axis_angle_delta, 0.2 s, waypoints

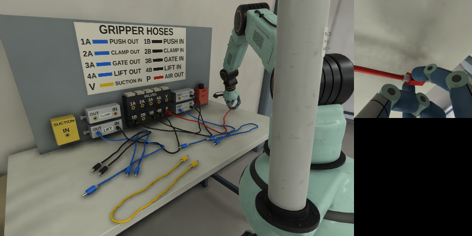R 478 -476 34, 11 -42 -90, 24 -87 43, 19, tips 0 28 102, 12 0 142, -12 0 142. Base. Camera -160 485 413, 72 -58 -37, -63 -78 -1

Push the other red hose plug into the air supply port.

position: 2.0 1.9 2.5; rotation: -0.01 -0.04 1.00 20.8; gripper: 0.4; thumb: 0.0 0.0 0.0; index: -1.7 -0.1 -1.0; middle: 1.8 -0.2 -1.0
base: 0.0 0.0 0.0
